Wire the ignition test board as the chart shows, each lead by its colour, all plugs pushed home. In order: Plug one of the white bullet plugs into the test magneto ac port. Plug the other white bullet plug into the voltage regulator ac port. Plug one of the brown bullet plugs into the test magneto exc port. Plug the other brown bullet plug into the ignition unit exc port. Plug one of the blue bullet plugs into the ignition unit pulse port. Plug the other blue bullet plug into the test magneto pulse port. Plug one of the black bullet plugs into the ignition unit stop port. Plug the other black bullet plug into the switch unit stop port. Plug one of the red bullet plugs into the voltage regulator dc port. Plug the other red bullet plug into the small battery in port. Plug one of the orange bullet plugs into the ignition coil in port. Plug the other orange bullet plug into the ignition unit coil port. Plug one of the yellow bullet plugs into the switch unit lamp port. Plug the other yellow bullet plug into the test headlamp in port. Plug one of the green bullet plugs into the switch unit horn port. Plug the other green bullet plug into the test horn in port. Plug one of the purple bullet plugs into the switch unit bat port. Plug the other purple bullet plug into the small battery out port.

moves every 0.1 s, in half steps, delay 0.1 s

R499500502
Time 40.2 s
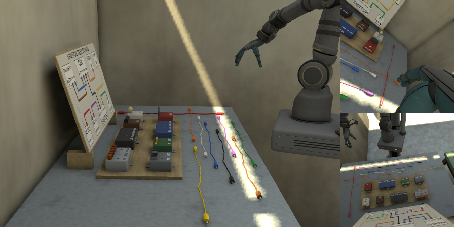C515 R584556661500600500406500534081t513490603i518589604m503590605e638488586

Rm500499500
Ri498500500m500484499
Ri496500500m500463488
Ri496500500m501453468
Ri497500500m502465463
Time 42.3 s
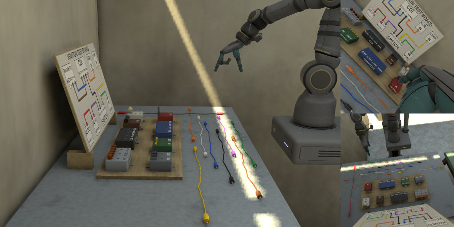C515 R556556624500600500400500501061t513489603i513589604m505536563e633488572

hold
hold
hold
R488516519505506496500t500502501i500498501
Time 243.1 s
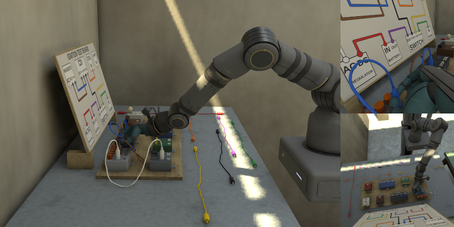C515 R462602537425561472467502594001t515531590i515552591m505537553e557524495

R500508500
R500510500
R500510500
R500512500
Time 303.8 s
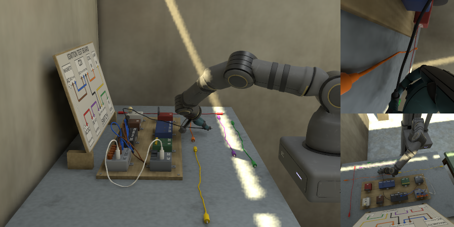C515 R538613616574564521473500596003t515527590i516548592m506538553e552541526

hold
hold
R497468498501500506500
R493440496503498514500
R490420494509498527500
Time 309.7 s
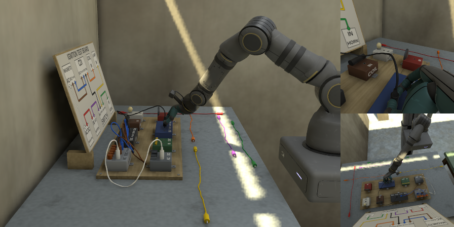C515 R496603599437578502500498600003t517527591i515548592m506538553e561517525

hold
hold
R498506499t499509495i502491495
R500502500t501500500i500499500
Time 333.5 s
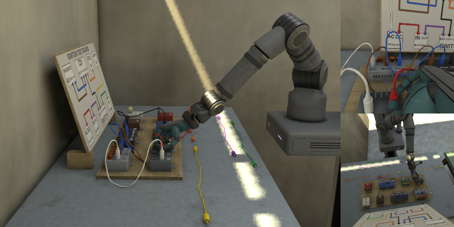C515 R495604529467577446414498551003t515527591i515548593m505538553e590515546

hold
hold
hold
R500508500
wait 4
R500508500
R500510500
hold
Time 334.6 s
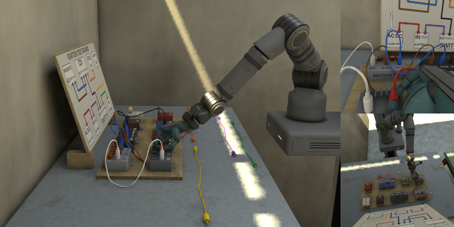C515 R495605529467577446414498551003t515527591i515548593m505538553e590516546

R500510500
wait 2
R499508502500500500500t501512494i502489493
R499504502t499500500i500499500
R497500501499500502500t499499500i499501500
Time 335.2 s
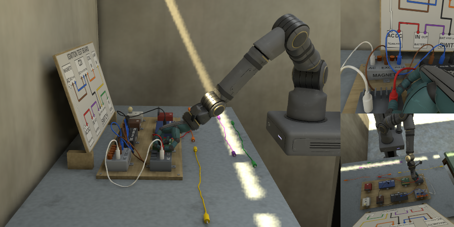C515 R495605529467577446414498551003t515527591i516548592m505538553e590516545

R499496502t499498500i497502500
R502490508t500498500i499503500
R508484517t500497500i499503500
R514470530t500492501i499509499m500499503
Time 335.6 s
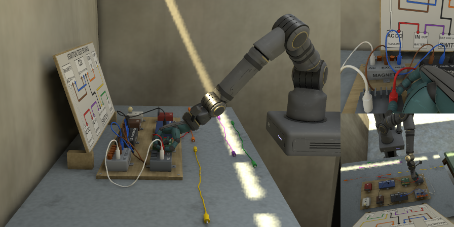C515 R495605529466577446414498551006t515525591i515550593m505538553e590516545

R519452541501500498500t499495500i499507499m500499506
R522420552505502496500t500499499m500499506
R521396563509502494500m500500505
R526396585511504490500m500500504
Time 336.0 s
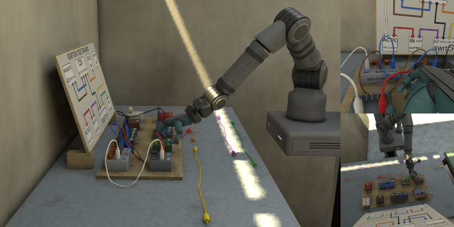C515 R497599534466577446414498551015t514520591i514557592m505536558e592509550

R529412611514504490500
R535440631515506488500
R538462642515506488500
R540480649515506488500
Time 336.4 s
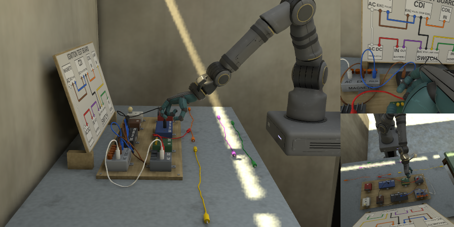C515 R501584549469582452415498553013t515521590i514558592m505536562e599497563

R541490652515506488500
R541494652515506488500
R539496648516506489500
R533498630514504490500
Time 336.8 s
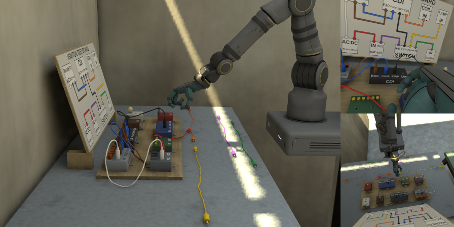C515 R508582571473587459417499555013t515521590i514558592m505536562e603492577

R528500608513504491500
R524500593510504492500
R522500588509504494500
R524504593510504492500e513498551
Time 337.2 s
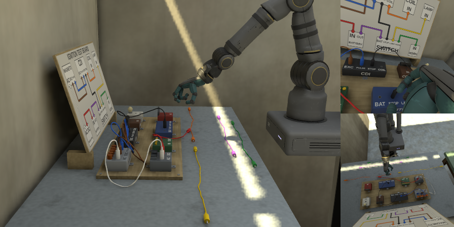C515 R512582588476591466418500557013t515521590i514558592m505536562e606490587

R526510604510504492500e511500554
R529522615511504490500
R533538627514504490500
R529560615514504490500
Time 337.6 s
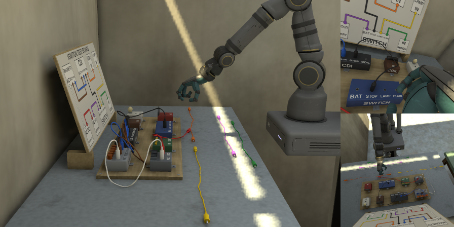C515 R516584604479594472419500559013t515521590i514558592m505536562e607490594

R524578593512504489500
R518592568511504490500e424526504
R513602551513504491500e412534496
R509610541511504493500e404544491
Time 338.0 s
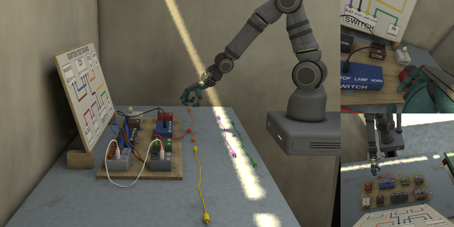C515 R520594619484596477420501560013t515521590i514558592m505536562e601492599

R507598530510504495500e413546492
R503576521e433538493
R502546511e460524496
Re479514499
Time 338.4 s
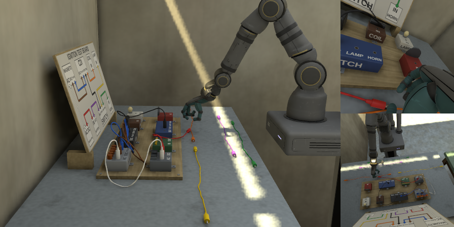C515 R522609625487598483421500561013t515521590i514558592m505536562e588499598

hold
R500502500
hold
hold
hold
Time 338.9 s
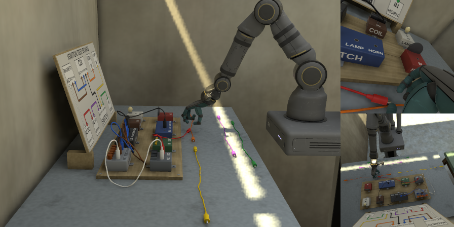C515 R522612625487598483421500562013t515521590i514558592m505536562e585500598

R494508491501498498500
R488514485501496498500
R485522479502494497500
R484526480504494498500
R490526486
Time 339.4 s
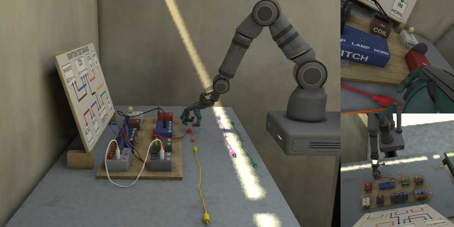C515 R521614623488598484420500560013t515521590i514558592m505536562e583501597

R494526491
R496520495500498500500
R498516499
hold
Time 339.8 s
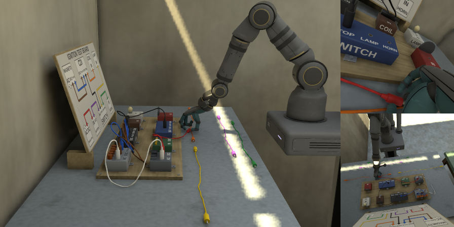C515 R520618622489598485419500559013t515521590i514558592m505536562e580504595

hold
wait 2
Rt500505500i501495500
hold
R500500500i501495500
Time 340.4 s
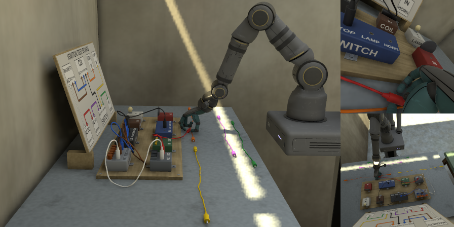C515 R519619622489598484419500559012t515522590i514557592m505536562e579505596

Ri500495500
Ri500495500
R500500500t500502500i500495500
Rt500499500i500499499
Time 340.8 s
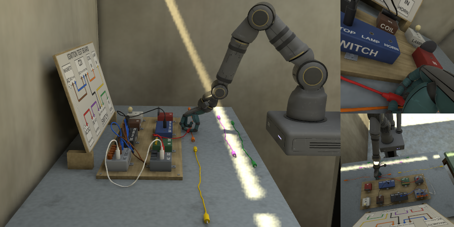C515 R519619622489598484419500559005t515526590i515551592m505536562e579505596

Rt500505498i501493497m500500499
Rt501512494i502488493m500500497
Rt502515492i503486491
Rt502515492i501486491m500500497
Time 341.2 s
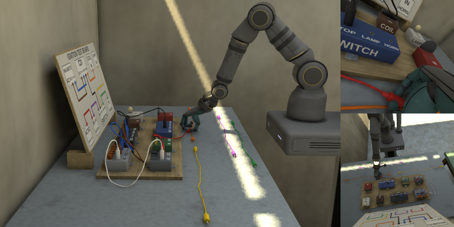C515 R519619622489598484419500559003t515527590i517547591m505536561e579505596

Ri499487492m500500497
hold
Rm500500497
hold
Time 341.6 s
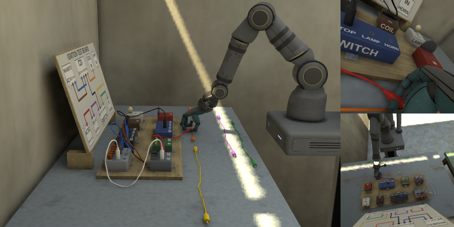C515 R519619622489598484419500559002t515528590i515547592m505537557e579505596

hold
Ri503486491m500500498
hold
R500498500
R500496500m500501499
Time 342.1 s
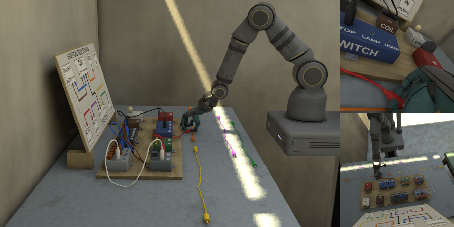C515 R519619622489598484419500559002t516528590i516547592m505537554e579505596

R500492500
R500486500
R500480500
R500476500
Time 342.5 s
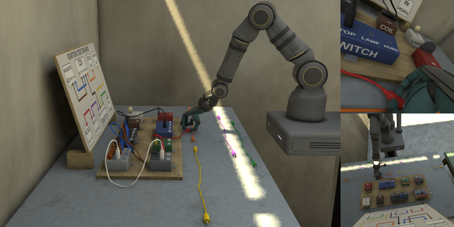C515 R520618621489598484419500559002t516528590i516547592m505538553e580504595

R499474502
R499478502
R499484502
hold
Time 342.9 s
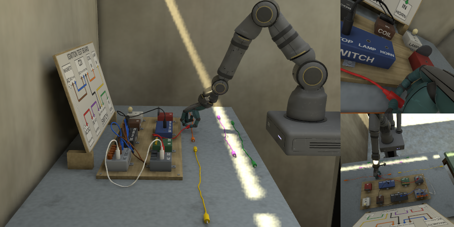C515 R520614622489598484419500559002t516528590i516547592m505538553e582502595

R500496500
hold
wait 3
R511474490
R525452480500498500500
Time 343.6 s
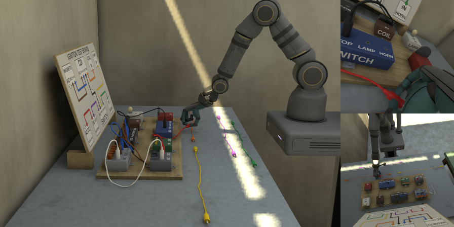C515 R520614621489598484419500559002t516528590i516547592m505538553e583501595

R541444465500486500500
R548454457500472500500
R551474457500460500500
R545490462498452499500
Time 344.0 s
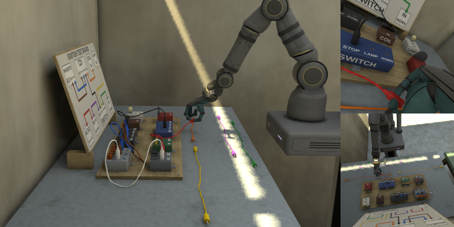C515 R523608618489598484417500556002t516528590i516547592m505538553e591496594

R540504466498450499500
R535516468498448499500
R529528473498448499500
R525538476497448501500
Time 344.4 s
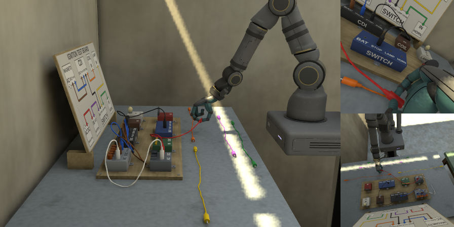C515 R530606613493598482406500535002t516528590i516547592m505538553e597494600

R518550483497454501500
R516558486497460501500
R511556490498474499500
R505548496
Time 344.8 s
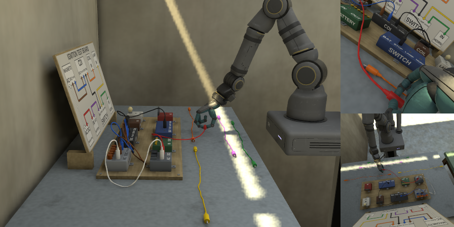C515 R535613609498598480400500507002t516528590i516547592m505538553e593497605

R503530499
R500516500
hold
hold
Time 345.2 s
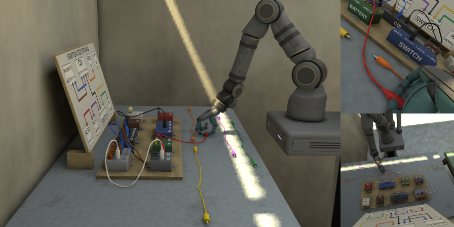C515 R535619608500598479400500501002t516528590i516547592m505538553e589501608

hold
hold
hold
R500500500500498500500t500508497i501492496
Rt500499500i500499500
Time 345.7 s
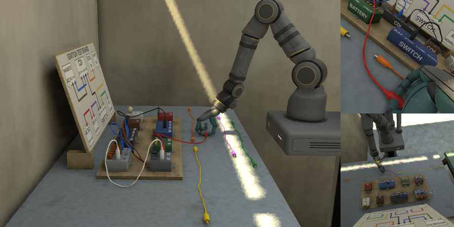C515 R535619608500598479400500501002t516528590i516547592m505538553e589501608

Ri500501500
Rt500498500i500502500
Rt500498500i500502500
R500498500t500497500i500503500
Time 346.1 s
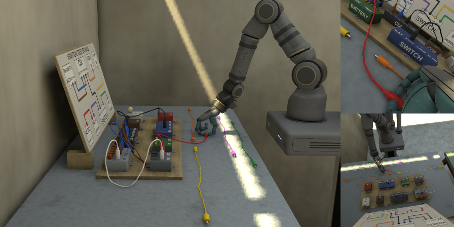C515 R535619608500598480400500500005t516526590i515549592m505538553e589501609

R500492500t499492501i499510499m500499503
R500484500t499493500i499510499m500499506
R500474500t499497500m500499506
R499468502m500500505
